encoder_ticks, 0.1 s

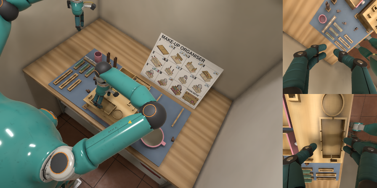R joints 133 60 -98 117 -70 76 75, 413 -104 144, 0 -3 -100, -100 -7 0, 65, tips 0 -41 145, 12 41 147, -12 41 147. L joints 133 55 -83 61 -70 108 -104, 580 200 326, 0 1 -100, -78 -63 -1, 16, tips 0 17 145, 12 -16 146, -12 -16 146. Torso joints 421. Base. Camera 21 -417 1020, 52 17 -84, 55 -81 17
3556,2735,938,3384,1255,2907,2899,65,0,-41,145,12,41,147,-12,41,147,3560,2676,1109,2739,1248,3278,863,16,0,17,145,12,-16,146,-12,-16,146,421,0,0,2048

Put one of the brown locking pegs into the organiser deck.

3570,2609,945,3272,1288,2954,2832,46,0,-30,145,12,29,146,-12,29,147,3558,2676,1108,2739,1248,3277,864,16,0,16,145,12,-15,146,-12,-16,146,421,0,0,2048
